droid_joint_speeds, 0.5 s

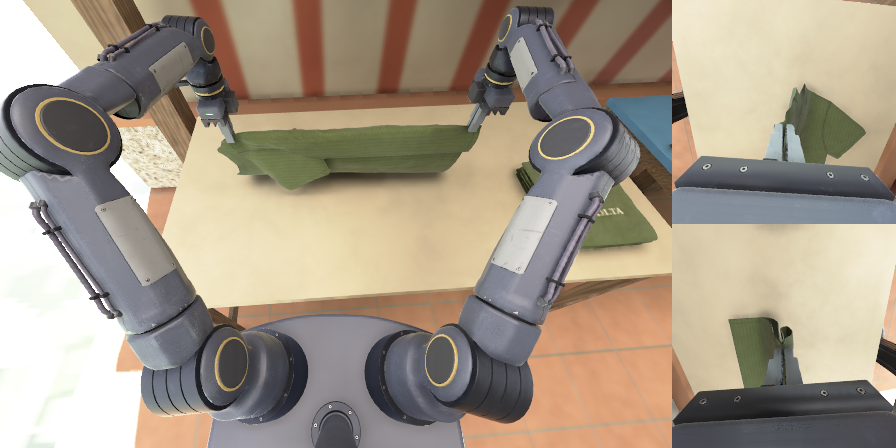R joints 13 50 16 37 -32 92 -99, 629 -354 262, 1 0 -100, -100 -7 -1, 3. L joints 6 39 12 61 -28 83 -79, 583 273 263, 1 0 -100, 100 7 1, 4. Torso joints 533. Base. Camera 43 0 731, 52 0 -86, 1 -100 0

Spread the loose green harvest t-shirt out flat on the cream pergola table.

[0.17, -0.26, 0.02, 0.68, 0.03, -0.48, 0.12, 1.00, 0.08, -0.17, -0.01, 0.51, -0.02, -0.42, 0.11, 1.00, 0.000, 0.000, 0.000, 0.000]
